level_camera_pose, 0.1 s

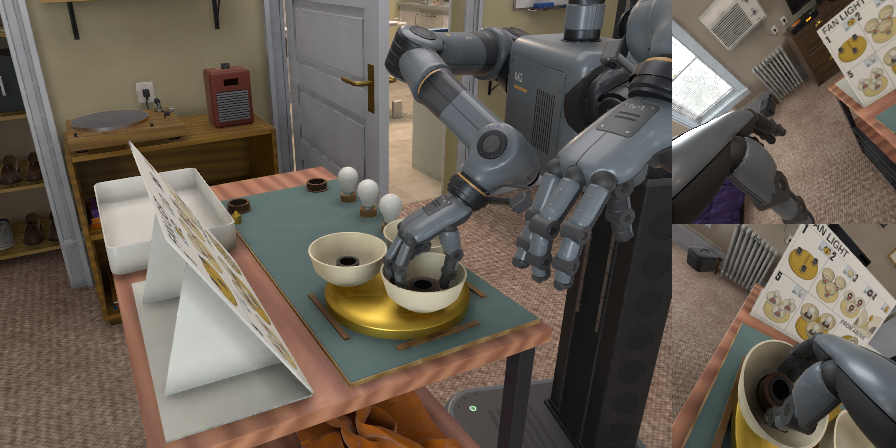R 117 439 750, -5 100 -1, -99 -5 -15, 47, tips 16 15 124, 26 79 125, 6 78 125, -14 43 56. L 217 241 473, 0 100 0, 88 -1 48, 96, tips 17 13 122, 29 -106 123, 6 -107 125, -18 -107 121. Camera 518, -1 41 91, 100 3 0
R529610438495600499401495485047t500500500i500500500m500500500r500500500 L554560368500600500588499548096t500500500i500500500m500500500r500500500

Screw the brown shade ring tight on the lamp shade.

R529608438495600499402495479050t500499500i500501500m500502500
